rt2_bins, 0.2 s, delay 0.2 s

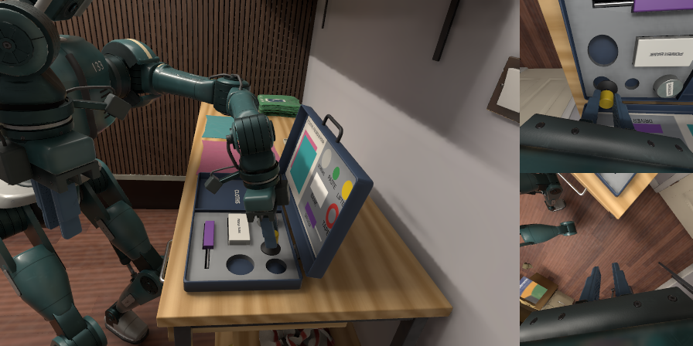R 442 -243 218, -1 -1 -100, 100 0 -1, 22. L 603 36 83, 24 9 -97, -35 94 0, 22. Base. Camera 788 -405 474, -40 79 -47, 87 49 8

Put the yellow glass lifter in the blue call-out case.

0 128 128 128 128 128 128 204 129 128 127 128 128 128 254 128 128 128
